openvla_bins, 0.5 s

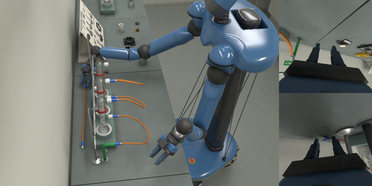R -355 -58 2042, -32 95 -4, 91 29 -28, 42. L 76 322 1543, -62 74 24, 49 61 -62, 38. Base. Camera 2213, 1 -72 -70

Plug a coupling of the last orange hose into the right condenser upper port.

127 133 129 128 128 128 115 128 128 128 128 128 128 104 128 128 128
